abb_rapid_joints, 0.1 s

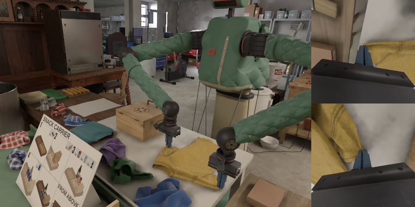R joints 81 16 -113 101 -105 67 -99, 644 99 21, 0 0 -100, 15 -99 0, 3. L joints 88 63 -121 103 80 -59 51, 688 455 28, 0 0 -100, 15 -99 0, 2. Torso joints 786. Camera 1326 798 616, -60 -72 -35, -77 63 2
T_ROB_R: MoveAbsJ [81.2,16.1,-113.1,100.8,-105.0,66.6,-98.8], vmax, fine, tool0;
T_ROB_R: g_MoveTo 3.0;
T_ROB_L: MoveAbsJ [88.1,63.4,-120.5,103.1,80.3,-58.6,51.4], vmax, fine, tool0;
T_ROB_L: g_MoveTo 1.9;
Set_torso [785.7];

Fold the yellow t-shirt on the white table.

T_ROB_R: MoveAbsJ [83.8,17.1,-111.6,102.2,-102.3,68.4,-99.7], vmax, fine, tool0;
T_ROB_R: g_MoveTo 1.8;
T_ROB_L: MoveAbsJ [92.4,64.8,-122.5,106.0,81.4,-60.3,51.9], vmax, fine, tool0;
T_ROB_L: g_MoveTo 0.0;
Set_torso [778.7];
